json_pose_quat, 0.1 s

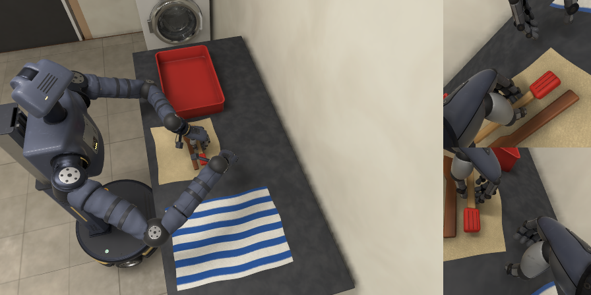R 615 -157 932, 0 0 -100, 55 83 0, 48, tips 15 15 124, 21 78 125, 4 78 125, -12 79 122, -27 81 109. L 541 -16 897, 0 0 -100, -100 8 0, 13, tips 15 -30 125, 21 -59 126, 3 -58 125, -13 -55 122, -28 -54 109. Base. Camera 449 -771 2082, 13 52 -84, 97 -23 1
{"right": {"position": [0.615, -0.157, 0.932], "rotation": [0.001, -0.289, -0.957, 0.000], "gripper": 0.048, "thumb": [0.015, 0.015, 0.124], "index": [0.021, 0.078, 0.125], "middle": [0.004, 0.078, 0.125], "ring": [-0.012, 0.079, 0.122], "little": [-0.027, 0.081, 0.109]}, "left": {"position": [0.541, -0.016, 0.897], "rotation": [0.000, -0.677, 0.736, 0.000], "gripper": 0.013, "thumb": [0.015, -0.030, 0.125], "index": [0.021, -0.059, 0.126], "middle": [0.003, -0.058, 0.125], "ring": [-0.013, -0.055, 0.122], "little": [-0.028, -0.054, 0.109]}, "base": [0.000, 0.000, 0.000]}

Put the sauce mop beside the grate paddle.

{"right": {"position": [0.615, -0.156, 0.932], "rotation": [0.001, -0.234, -0.972, 0.000], "thumb": [0.015, 0.014, 0.124], "index": [0.021, 0.079, 0.125]}, "left": {"position": [0.541, -0.017, 0.880], "rotation": [0.001, -0.677, 0.736, -0.001], "gripper": 0.000, "thumb": [0.015, -0.049, 0.119], "index": [0.020, -0.048, 0.123], "middle": [0.004, -0.056, 0.124], "ring": [-0.012, -0.052, 0.121]}}
